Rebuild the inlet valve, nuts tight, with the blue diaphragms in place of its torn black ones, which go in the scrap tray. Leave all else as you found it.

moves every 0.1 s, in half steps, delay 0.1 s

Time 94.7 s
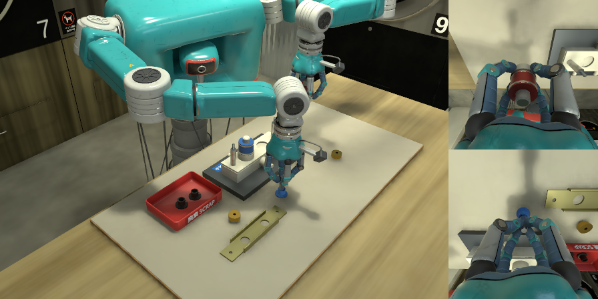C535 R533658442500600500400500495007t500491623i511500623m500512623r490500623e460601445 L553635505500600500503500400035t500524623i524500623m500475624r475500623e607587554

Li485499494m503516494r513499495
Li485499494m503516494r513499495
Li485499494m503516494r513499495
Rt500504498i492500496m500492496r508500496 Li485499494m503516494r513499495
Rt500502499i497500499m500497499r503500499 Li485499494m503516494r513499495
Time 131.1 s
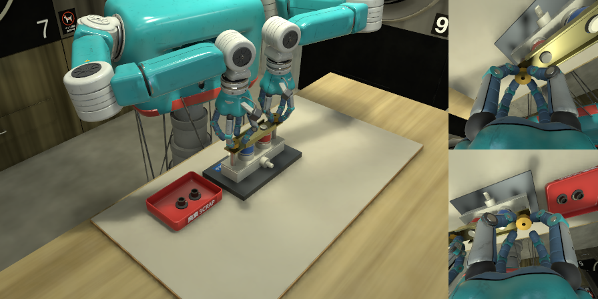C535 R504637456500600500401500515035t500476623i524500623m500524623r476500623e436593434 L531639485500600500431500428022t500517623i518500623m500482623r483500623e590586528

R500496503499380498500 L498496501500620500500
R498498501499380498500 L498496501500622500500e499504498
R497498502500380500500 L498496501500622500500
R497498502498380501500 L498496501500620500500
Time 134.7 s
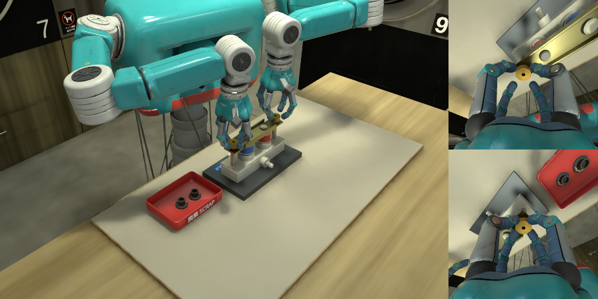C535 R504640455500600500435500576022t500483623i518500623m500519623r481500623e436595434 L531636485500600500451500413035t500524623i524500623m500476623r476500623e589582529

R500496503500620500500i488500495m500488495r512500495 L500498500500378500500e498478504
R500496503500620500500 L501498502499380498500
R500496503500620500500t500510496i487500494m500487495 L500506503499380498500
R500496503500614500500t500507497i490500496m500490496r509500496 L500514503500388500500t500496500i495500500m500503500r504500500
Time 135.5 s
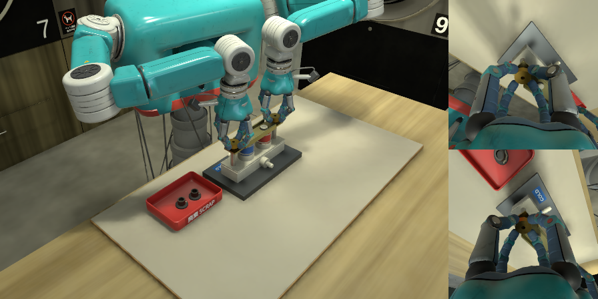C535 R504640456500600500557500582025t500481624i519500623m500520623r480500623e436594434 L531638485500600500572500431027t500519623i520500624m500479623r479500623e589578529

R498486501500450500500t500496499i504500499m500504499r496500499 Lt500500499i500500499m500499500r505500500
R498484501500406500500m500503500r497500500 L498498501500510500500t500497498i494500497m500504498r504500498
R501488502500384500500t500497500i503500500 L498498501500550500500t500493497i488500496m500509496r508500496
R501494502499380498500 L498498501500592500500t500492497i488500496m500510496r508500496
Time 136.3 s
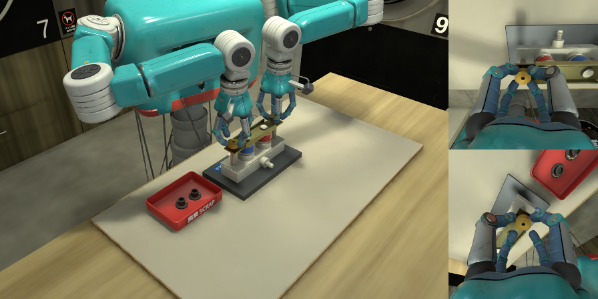C535 R504637455500600500432500574034t500476623i524500623m500524623r476500623e436594434 L531638485500600500491500400023t500517623i518500623m500480623r481500623e589581529

R500496503500380500500 L498496501500620500500t500492496i487500494m500511495r511500495
R500498503500380500500 L500498503500620500500m500512495
R500498503500380500500 L500496503500620500500t500491496i486500493r512500494
R500498503499380498500 L500496503500620500500m500513495r513500494
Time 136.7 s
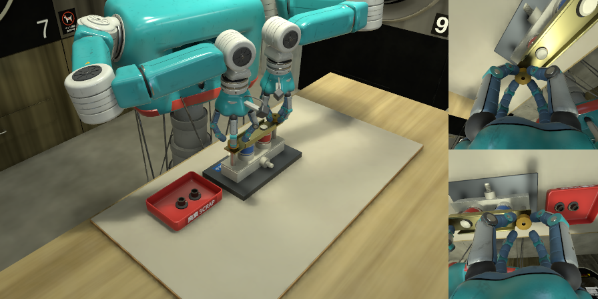C535 R504637456500600500400500493034t500476623i524500623m500524623r476500623e437595434 L531639485500600500417500445023t500517623i518500623m500481623r482500623e590585528

R500496503499380498500 L500496503500620500500e502504499
R500496503500378500500e497488500 L500496503500622500500
R498498501498380501500e494478499 L500496503500622500500
R498496501498380501500 L500496503500620500500
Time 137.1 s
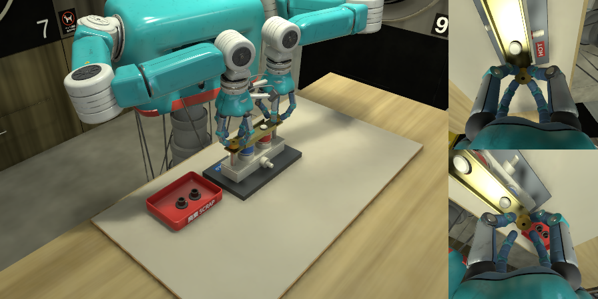C535 R504637456500600500442500418034t500476623i524500623m500524623r476500623e436594434 L531639485500600500405500530023t500517623i518500623m500481623r482500623e590586528

R498498504500380500500 L500498503499620498500
R500498503500380500500 L501498502500620500500
R498506501500380500500 L500496500502620499500t500492497i488500495m500510495r510500495
R498514501500388500500t500504500i496500500m500496500r504500500 L500496500502622499500
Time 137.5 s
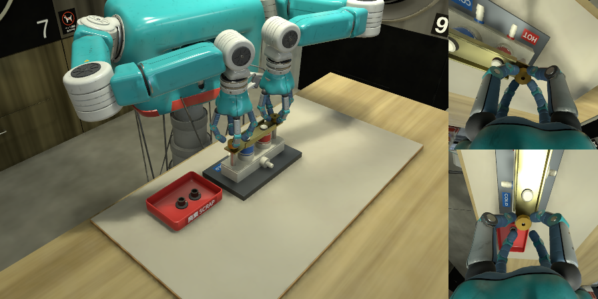C535 R504637456500600499527499404034t500476623i524500623m500524623r476500623e436593434 L531639485499600500463500593023t500517623i518500623m500481623r482500623e590589528

R498510501500428500500t500505500 L500496500500622500500
R498502501t500505500i495500500m500495500r505500500 L500496500500612500500t500493497i490500496m500509496r509500496
Rt500505500i495500500m500495500r505500500 L500498500500572500500t500498499i496500499m500503499r503500499
R498498501500500500500t500505500i495500500m500501500r502500500 L498496501500528500500t500501500i501500500m500499500r499500500
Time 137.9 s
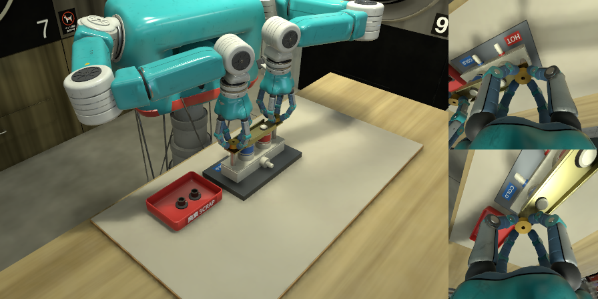C535 R504639456500600500564500424026t500481623i520500623m500520623r480500623e436595434 L531639485500600500543500590023t500517623i518500623m500481623r482500623e590591527

Rt500505500i499500500m500501500r499500500 L498492501t500502500i502500500m500498500r498500500
Rt500503499i495500498m500493498r505500498 L498490501t500503500i503500500m500497500r497500500
Rt500505496i490500495m500487495r511500495 Lt500504500i504500500m500496500r496500500
Rt500505496 Lt500504499i504500499m500497500r496500500
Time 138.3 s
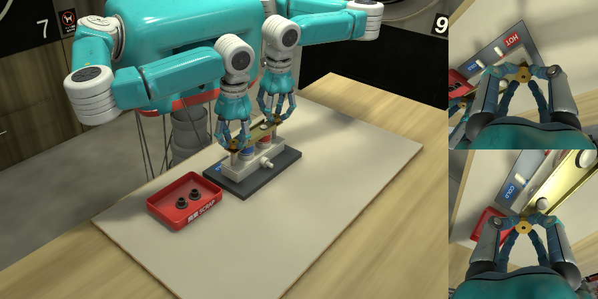C535 R504639456500600500565500424023t500483624i518500623m500520623r481500623e436595434 L531638485500600500548500588029t500521624i521500624m500478623r479500623e590591527

Rt500506497 Lr498500500
Lt500502500
R498496501500508500500t500507497i490500495m500488495r511500495 L500496503500490500500i501500500
R498496501500550500500t500508496i487500494m500486494r513500494 L498492501500450500500
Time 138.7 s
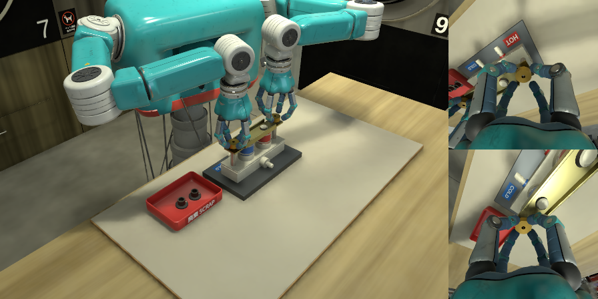C535 R504640456500600500564500423022t500483623i517500623m500519623r482500623e436595434 L531638485500600500547500588035t500524623i524500623m500476623r476500623e590591527

R501496502500594500500t500509496m500485493r514500494 L498486501499406498500e498478501
R501496502500614500500 L498488501499384498500
R500496503500620500500 L498494501498380501500
R498496501500620500500 L500498500498380501500
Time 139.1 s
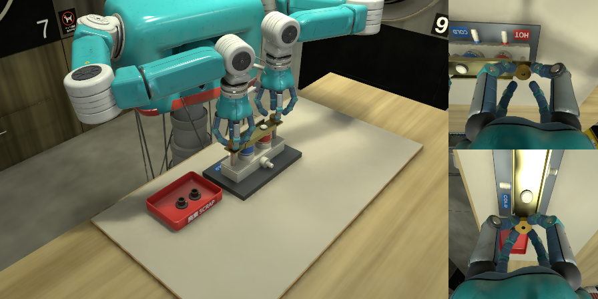C535 R504640456500600500502500400021t500484623i517500623m500519623r482500623e436595434 L531636485500600500481500598035t500525623i524500623m500476623r476500623e589587528

R500496500500620500500 L500498500500380500500
R498496501499620498500 L498496501500380500500
R498496501499622498500 L498496501500380500500
R498496501500622500500 L498496501497378500500
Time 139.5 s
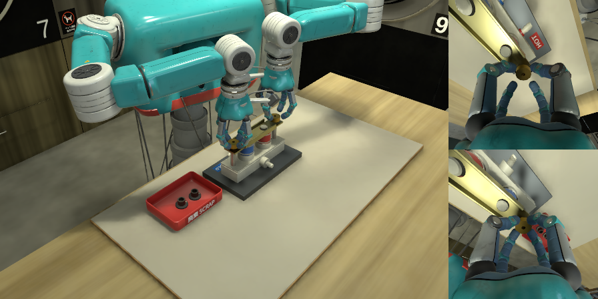C535 R504640456500600499424500435021t500484623i517500623m500519623r482500623e436594434 L531636485500600500412500548035t500525623i524500623m500476623r476500623e589586528

R498496501502620499500 L500498503499378498500e501482504
R498496501500620500500 L500498503500380500500
R498496501500620500500 L498496501498380501500
R500496503500620500500 L500496503500380500500
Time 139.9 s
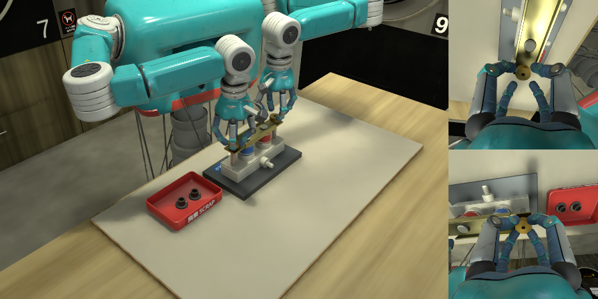C535 R504640455500600500402500519021t500483623i517500623m500519623r482500623e436593434 L531636485500600500408500461035t500525623i524500623m500476623r476500623e589582528

R500496503500622500500 L500496503500380500500
R500496503500622500500 L500498500499380498500
R500496503500620500500i487501494r513501494 L500498503499378498500
R500496503499620498500t500509495i486501493m500485493r514501493 L498498501498378501500e498480504
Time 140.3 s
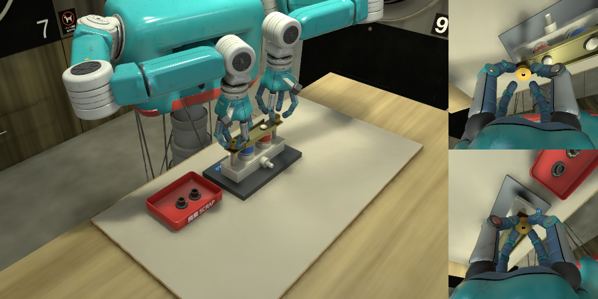C535 R504640455499600500453500588021t500484623i517500623m500519623r482500623e436592434 L531636485500600500472500404035t500525623i524500623m500476623r476500623e589580529

R500496503499620498500t500511494i484501492m500483492r516501492 L500498503498380501500
R500496503502620499500t500512494i482501491m500481491r518501491 L500506503500380500500
R500496503502614499500t500510495i486501493m500485493r514501493 L500514503500388500500t500495500i497500500m500504500r504500500
R500496503500572500500t500503499i495500498m500495498r505500498 L498510501500430500500i496500500r505500500
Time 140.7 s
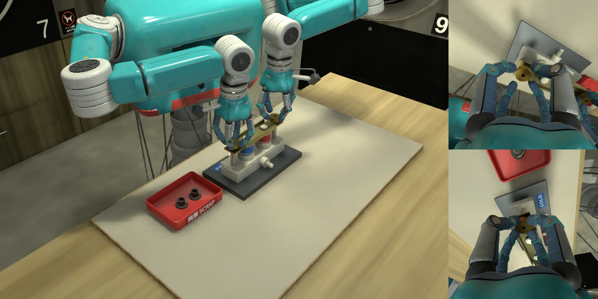C535 R504640455500600500538500593021t500484623i517500623m500518623r482500623e435591434 L531637485500600500556500417035t500524623i524500623m500476623r476500623e589576529

R500496503500528500500t500499500i501500500m500501500r499500500 Lt500494500i496500500m500504500
R500492503t500498500i502500500m500502500r498500500 L500498503500496500500t500494500i496500500m500505500r505500500
R498490501500492500500t500497500i503500500m500503500r497500500 Lt500495500i496500500r505500500
R498486501498450501500t500496500i504500500m500504500r496500500 Lt500500499i495500500m500500501r501500500
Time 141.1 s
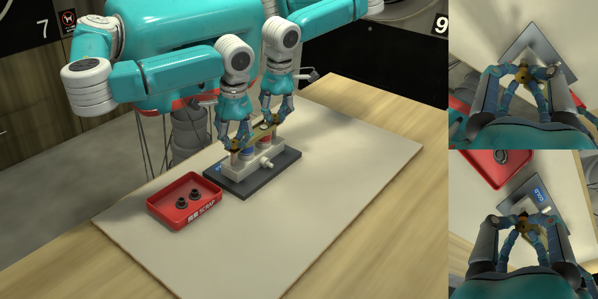C535 R504639456500600500557500582026t500481623i519500623m500520623r480500623e435591434 L531638485500600500572500431024t500518624i520500623m500480623r481500623e588576529

R500484500498404501500t500496500i504500500 L498498501500508500500t500497499i499500500m500502499r503500499
R501488502500384500500t500497500 L498498501500550500500t500491496i492500496m500510495r510500495
R500494503500380500500t500498500i502500500 L498498501500594500500t500487494i486500493m500516492r516500492
R500498503500380500500m500501500r499500500 L498496501500614500500t500489495
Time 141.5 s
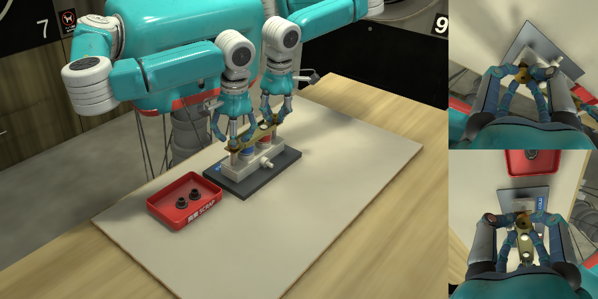C535 R504637455500600500492500600033t500477623i523500623m500523623r477500623e436590434 L531639485500600500553500415022t500517623i518500623m500482623r482500623e588577529

R500498503500380500500 L498496501500618500500m500514494
R500498503500380500500 L500496503500620500500r514500494
R498496501499378498500 L500496503500622500500i488500494e503508500
R501496502499378498500 L498496501500622500500
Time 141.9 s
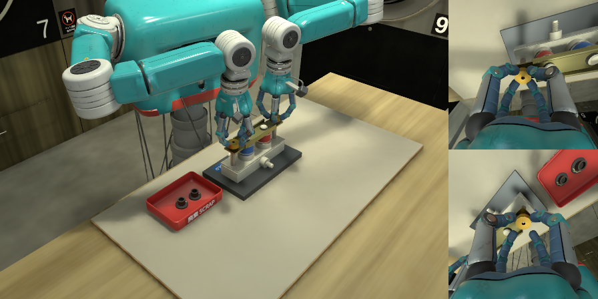C535 R504637456500600500418500557035t500476623i524500623m500524623r476500623e436592434 L531639485500600500469500405021t500516623i517500623m500482623r483500623e589581529

R500498503498380501500 L498496501499620498500
R500498503498380501500 L500496503500620500500
R498498501500380500500 L500496503500620500500
R498498501500380500500 L498496501500620500500
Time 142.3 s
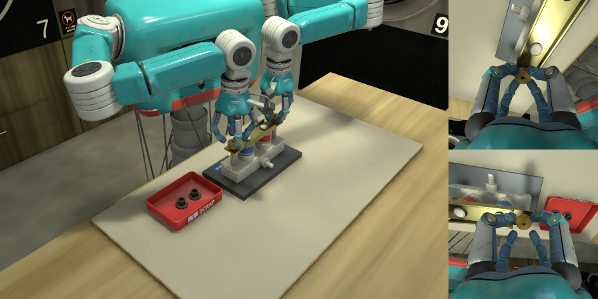C535 R504637456500600499404500472035t500476623i524500623m500524623r476500623e437593434 L531639485500600500407500464021t500516623i517500623m500482623r483500623e589583528

R500496503500380500500 L498496501500622500500
R498496504500380500500 L500496500500622500500t500489495i487500494m500515493r515500493
R497498502500380500500 L500496500500622500500t500488494i485500492m500517491r517500491
R498498501500380500500 L498496501500620500500t500489495i487500494m500515493r515500493e499506498
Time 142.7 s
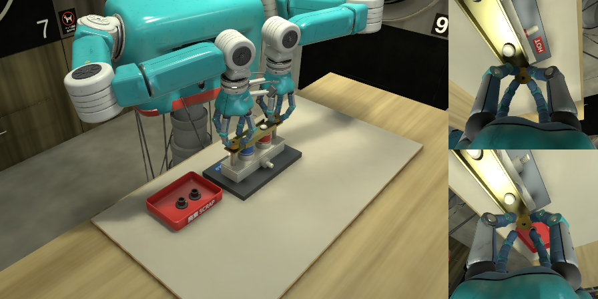C535 R504637456500600500461500408035t500476623i524500623m500524623r476500623e436594434 L531639485500600500413500550021t500516623i517500623m500482623r483500623e590586528

R500498500500378500500 L498496501500620500500t500488494i485500492m500516492r517500491
R498506501500378500500 L498496501500622500500t500486493i483500491m500518491r518500490
R498514501500388500500t500505500i496500500m500495500r504500500 L498496501500622500500m500519490r519500490
R498510501500430500500i495500500r505500500 L498496501500622500500
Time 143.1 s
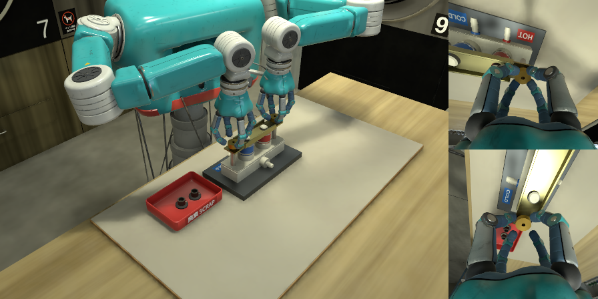C535 R504638456500600500547500412034t500476623i524500623m500524623r476500623e436595434 L531639485500600500484500599020t500516623i517500622m500482623r483500623e590588528

R498502501t500505500m500494500r505500500 L498496501500614500500
Rt500505500i495500500m500494500r505500500 L498496501500574500500
Rt500505500i495500500m500494500r505500500
Rt500501500i495500500m500499499r501500500 L498498501500508500500
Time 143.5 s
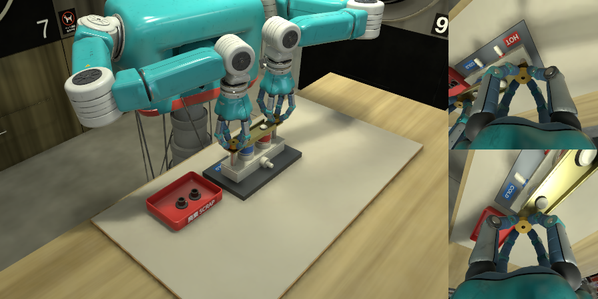C535 R504639456500600500564500423023t500482624i519500623m500519624r481500624e436596434 L531639485500600500546500589021t500517624i517500622m500482623r483500623e590590528

Rt500504498i495500498m500493497r506500497
Rt500509495i488500494m500485493r514500493
Rt500513493i483500490m500480489r519500490
Rt500510495i487500493m500484492r515500493 Lt500487493i484500491m500517491r518500490
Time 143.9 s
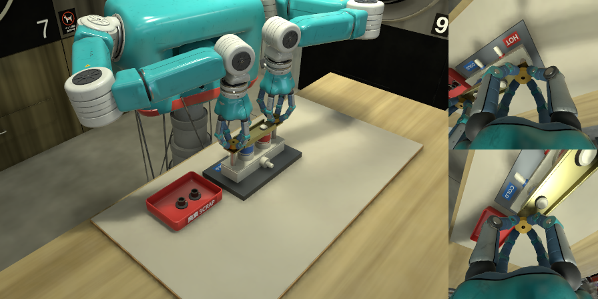C535 R504639456500600500564500423021t500483623i517500623m500518624r482500623e436596434 L531639485500600500546500589021t500517624i517500622m500482623r483500623e590590528

R500496503499534498500 Lt500494498i492500497m500508497r508500497
R500496503499582498500 Lt500501500i501500500m500499500r499500500
R500496503500610500500 Lt500502500i502500500m500498500r498500500
R500496503500618500500t500510495i486500493m500483492r516500493 Lt500503500i503500500m500497500r498500500
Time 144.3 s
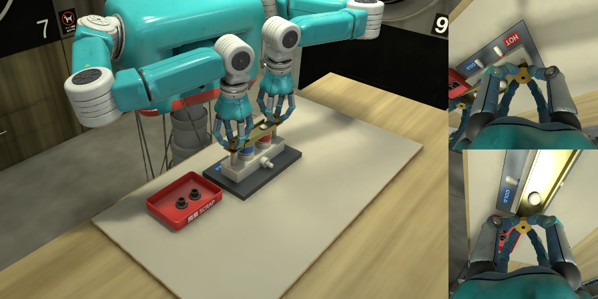C535 R504640456500600500530499405021t500484623i517500623m500518623r482500623e436596434 L531639485500600500547500588024t500518624i519500623m500481623r481500624e590590528

R500496503500620500500t500511495i485500492r516500492 L500486503t500503500i503500500m500497500r497500500
R501496502502622499500m500482491r517500492 L500468503i501500500m500499500r499500500
R501496502502622499500t500513493i483500490m500480489r519500490 L508454514499482498500t500509499i509500500m500491500r491500500
R498496501500620500500i482500490m500478488r520500489e500498500 L521448534499456498500t500513499i513500500m500487500r487500500e521460529
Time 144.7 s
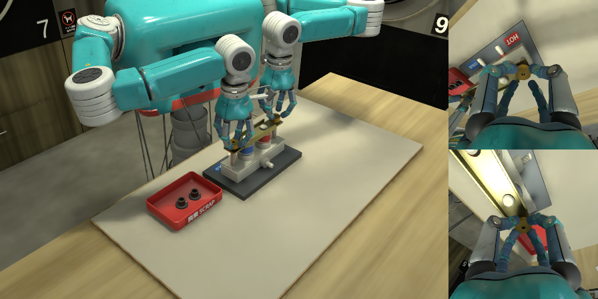C535 R504640456500600500445500416021t500484623i517500623m500518623r482500623e436596434 L531635486500600500546500589031t500522624i521500623m500478623r478500624e590589528

R500496503500620500500 L535444556500426500500m500489500
R500496503500622500500m500479489 L545442574498402501500
R498496501500622500500 L549446580500392500500
R498496501500620500500 L551452582500392500500e540452592
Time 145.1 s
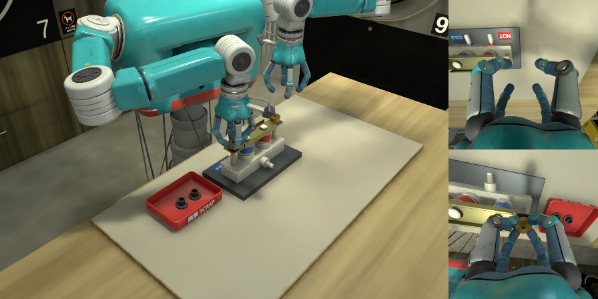C535 R504640456500600500400500490020t500484623i517500623m500518623r483500623e436595434 L539623498500600499489501599054t500534623i533500623m500467623r466500624e597580538

R498496501499620498500 L540462567500410500500
R498496501500620500500 L526474548500436500500
R498496501500620500500 L514486527501464502500
R498496501500622500500
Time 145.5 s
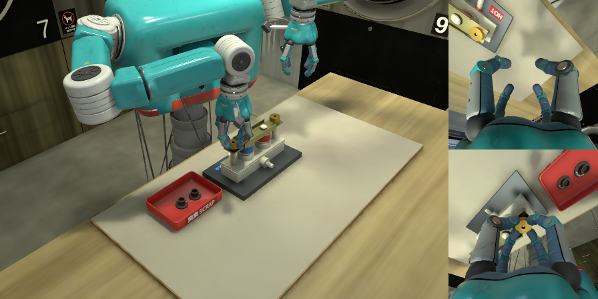C535 R504640455500600500429500571020t500484623i517500623m500518623r483500623e436595434 L547616510500600499436501577055t500534623i534500623m500466623r466500624e604572554

R498496501500622500500 L500496503502498499500
R498496501500622500500
R500496503500622500500 L500498500500500500500
R500496503500620500500
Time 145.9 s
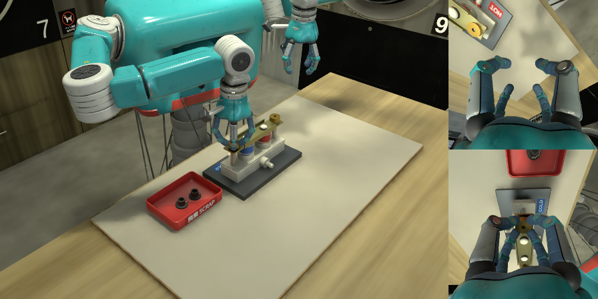C535 R504640455500600500510500600021t500483623i517500623m500518623r482500623e436594434 L548616511500600500434500575055t500534623i534500623m500466623r466500624e604571556

R498496501500588500500
R498496501500542500500 L498496501
hold
hold
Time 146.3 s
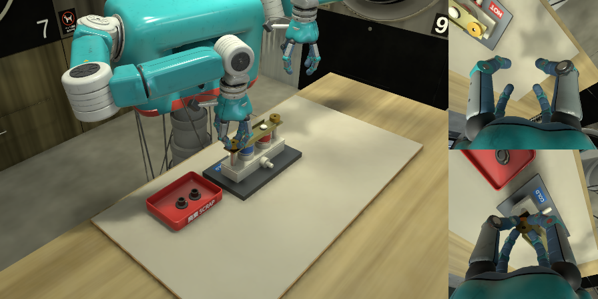C535 R504640455500600500556500583022t500484623i517500623m500520624r482500623e435593434 L548616510500600500434500575055t500534623i534500623m500466623r466500624e604572556

Rt500512494i482501491m500479489r518501491
Rt500505498i492500497m500490496r508500497
Rt500499500i501500500m500501500r499500500
R501494504t500498500i502500500m500502500r498500500
R500482503t500498500i502500500m500503500r498500500
R496466501500496500500t500501499i499500499m500500499r501500499
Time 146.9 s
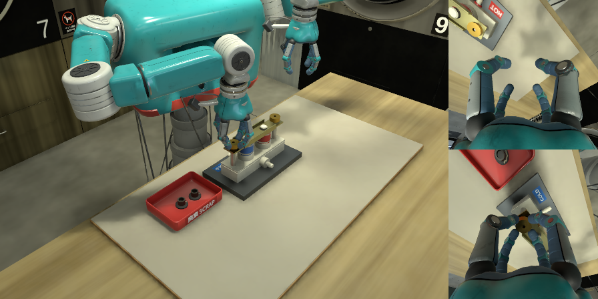C535 R504639456500600500557500582027t500481623i520500623m500521624r480500624e436593434 L548616510500600500434500575055t500534623i534500623m500466623r466500624e604572556

R482452488500474500500t500498500i502500500m500502500r498500500
R463446472500446500500t500489500i511500500m500510500r489500500
R443444457500418500500t500485500i514500500m500513499r486500500
R429444448500400500500t500488500r488500500e427476493
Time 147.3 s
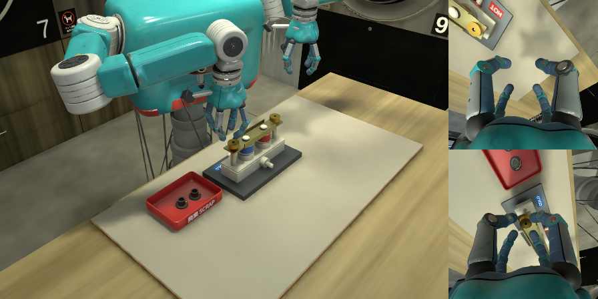C535 R499629451500600500532500595038t500475623i525500623m500527624r475500623e432589433 L548616511500600500434500575055t500534623i534500623m500466623r466500624e604572556

R424448444498392501500e413462498
R427454446497394500500i503500500m500502500e419464503
R445466460500416500500e439470507
R464474474500442500500e460480506
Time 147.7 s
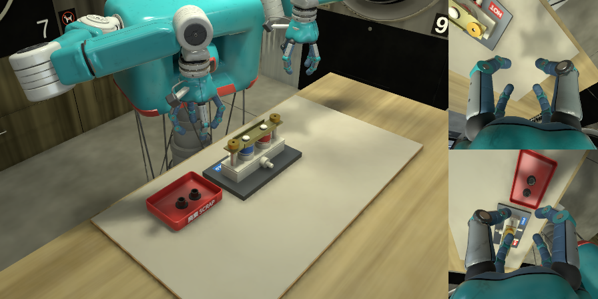C535 R483619440500600500459500591055t500466623i533500623m500534623r466500623e415582433 L548616511500600500434500575055t500534623i534500623m500466623r466500624e604572556

R482486488500470500500e481488504
hold
hold
hold
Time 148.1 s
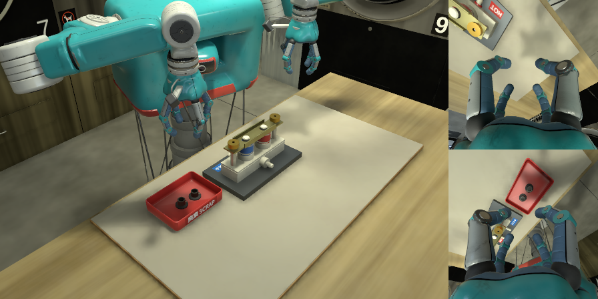C535 R480617437500600500442500581055t500466623i534500623m500534623r466500623e409579434 L548616511500600500434500575055t500534623i534500623m500466623r466500624e604571556

hold
R498496501
hold
hold
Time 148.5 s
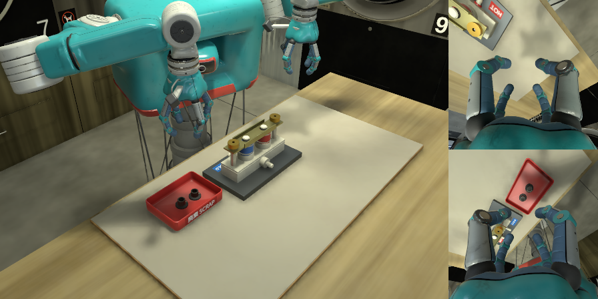C535 R480617437500600500442500582055t500466623i534500623m500534623r466500623e409579434 L548616511500600500434500575055t500534623i534500623m500466623r466500624e604572556

hold
hold
hold
hold
